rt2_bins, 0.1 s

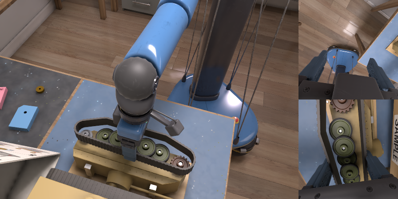R 564 -432 124, 0 0 -100, 94 -35 0, 71. L 638 0 325, 0 0 -100, 0 -100 0, 94. Base. Camera 868 -438 684, -61 7 -79, 6 100 4

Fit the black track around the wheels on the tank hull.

0 128 128 126 128 128 128 77 128 128 128 128 128 128 0 128 128 128
